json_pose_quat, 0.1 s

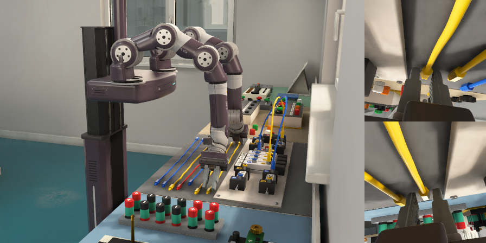R 407 -292 21, 0 -71 -71, 100 0 0, 21. L 408 294 20, 0 70 -71, -100 0 0, 16. Base. Camera 715 -1543 559, -30 92 -23, 95 31 0
{"right": {"position": [0.407, -0.292, 0.021], "rotation": [0.273, 0.652, 0.654, -0.270], "gripper": 0.021}, "left": {"position": [0.408, 0.294, 0.020], "rotation": [0.269, -0.654, 0.654, 0.269], "gripper": 0.016}, "base": [0.000, 0.000, 0.000]}

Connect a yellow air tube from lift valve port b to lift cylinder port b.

{"right": {"position": [0.407, -0.292, 0.020], "gripper": 0.000}, "left": {"gripper": 0.000}}
